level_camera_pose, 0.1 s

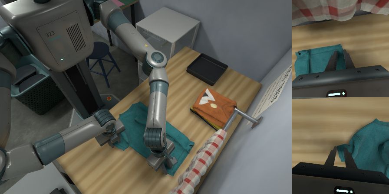R -162 809 276, 0 100 0, 79 0 61, 31. L 98 810 152, 26 94 -23, -67 0 -74, 26. Base. Camera 1608, 0 82 57, 100 0 0
R460702319500600500579500561031 L525702288526594477433500426026 B500500500

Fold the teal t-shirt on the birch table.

R460703319 L525703288
